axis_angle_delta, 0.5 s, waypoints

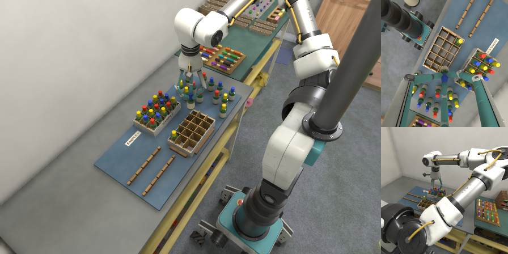R 443 -49 1022, 0 -1 -100, 100 9 0, 12, tips 0 -12 198, 11 6 198, -10 6 199. Base. Camera 45 449 1666, 38 -47 -80, -78 -62 0

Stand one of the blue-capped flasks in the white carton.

position: -4.5 11.5 -3.8; rotation: 0.96 0.29 0.00 0.5; gripper: 0.0; thumb: 0.0 1.0 -0.3; index: -1.2 -0.7 -0.5; middle: 1.4 -0.9 -0.6
base: 0.0 0.0 0.0
